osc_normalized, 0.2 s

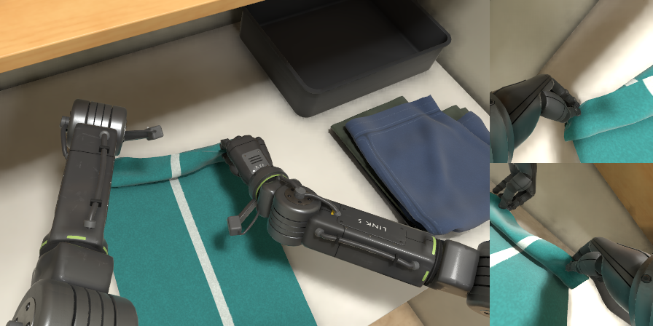R 540 -82 46, 53 -3 -85, 85 -4 53, 0, tips 14 46 103, 13 55 105, 5 38 53, -8 36 47, -18 35 43. L 635 101 35, -13 2 -99, -99 10 13, 0, tips 13 -31 105, 18 -41 105, 3 -42 106, -10 -39 103, -24 -40 92. Base. Camera 180 184 737, 41 -35 -84, -49 -87 13

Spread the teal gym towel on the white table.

[0.025, -0.003, 0.019, 0.006, 0.026, -0.001, 1.00, 0.000, 0.000, 0.000, 0.000, 0.000, 0.000, 0.000, 0.000, 0.000, 0.000, 0.000, 0.000, 0.000, 0.000, 0.000, 0.005, -0.001, 0.029, -0.002, -0.027, -0.001, 1.00, 0.000, 0.000, 0.000, 0.000, 0.000, 0.000, 0.000, 0.000, 0.000, 0.000, 0.000, 0.000, 0.000, 0.000, 0.000, 0.000, 0.000, 0.000]
